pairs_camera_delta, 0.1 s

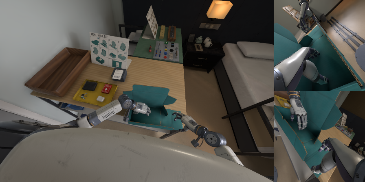R 285 231 655, -26 42 87, -34 -88 32, 75, tips 15 3 125, 14 73 125, 11 112 122, -12 91 122, -28 93 108. L 35 176 725, 2 47 88, -99 -8 7, 91, tips 16 7 124, 21 -98 126, 5 -100 125, -13 -99 122, -27 -98 106. Base. Head 11 57. Camera 1601, 0 -54 -84

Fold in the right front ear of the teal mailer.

R: position x=+21 y=+41 z=-27 rotation rx=+0.0 ry=+0.5 rz=-5.7 grip=-1 thumb thumb_x=+0 thumb_y=+0 thumb_z=+0 index index_x=+6 index_y=+17 index_z=+1 middle middle_x=-7 middle_y=-20 middle_z=+4 ring ring_x=+0 ring_y=+0 ring_z=+0 little little_x=+0 little_y=+0 little_z=+0 | L: position x=-5 y=+12 z=+13 rotation rx=-0.7 ry=-0.7 rz=+1.3 grip=-15 thumb thumb_x=-1 thumb_y=-8 thumb_z=+2 index index_x=+0 index_y=+1 index_z=+0 middle middle_x=+2 middle_y=+1 middle_z=+2 ring ring_x=+0 ring_y=+0 ring_z=+0 little little_x=-1 little_y=-2 little_z=+0 | base forward=+0 left=+0 turn_left=+0.0
